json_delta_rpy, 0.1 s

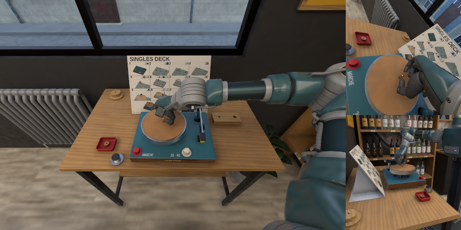R 511 -89 928, 5 6 -100, 90 44 7, 13, tips 17 27 107, 17 67 108, 7 43 74, -10 40 66, -22 39 59. Base. Camera 131 -25 1345, 68 -18 -71, -26 -97 0

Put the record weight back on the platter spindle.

{"arm": {"position": {"x": 0.5, "y": 1.0, "z": 9.1}, "grip": 0.29, "thumb": {"thumb_x": 0.0, "thumb_y": -1.2, "thumb_z": 0.5}}}
